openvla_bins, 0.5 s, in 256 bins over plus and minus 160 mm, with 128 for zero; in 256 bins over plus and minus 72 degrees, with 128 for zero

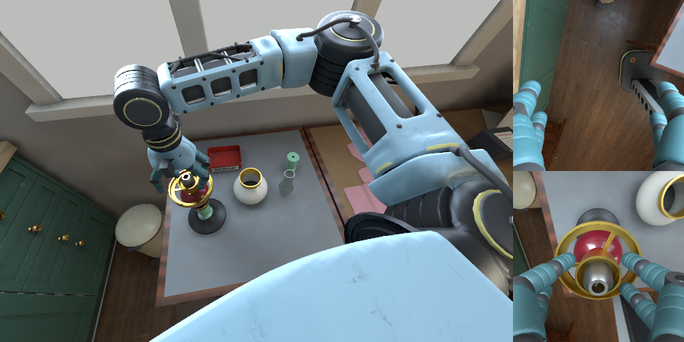R -162 20 459, 0 56 83, 100 -7 5, 45, tips 19 -30 130, 19 31 131, -19 32 131, -19 -60 132. L -518 150 97, 0 56 83, 88 -39 26, 112, tips 19 66 131, 19 -66 131, -19 -66 131, -19 66 131. Base. Head -28 56. Camera 626, 0 -56 -83

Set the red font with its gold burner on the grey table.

128 133 136 128 128 128 46 128 133 130 128 126 131 128 125 130 128 134 125 128 128 128 128 128 128 255 128 128 128 128 128 128 128 128 128 128 128 128 128 128 128 128 128
